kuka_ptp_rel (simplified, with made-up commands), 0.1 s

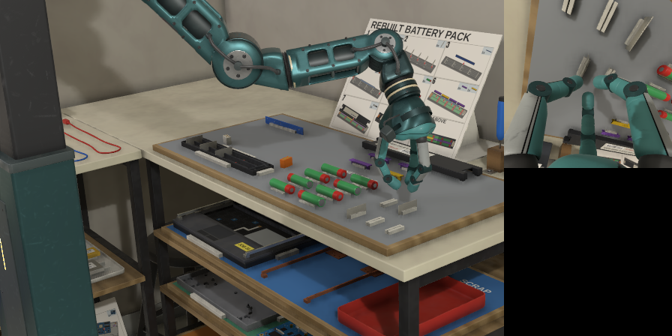R joints 33 34 64 -34 -80 -116, 478 -324 71, 1 4 -100, 11 99 4, 18, tips 0 -17 153, 15 9 152, -15 9 152. Torso joints 776. Base. Camera -549 -1343 594, 53 79 -32, 81 -58 -6

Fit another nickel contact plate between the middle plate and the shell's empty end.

PTP_REL {A1 0.20, A2 -0.43, A3 0.35, A4 0.09, A5 0.99, A6 -1.05}
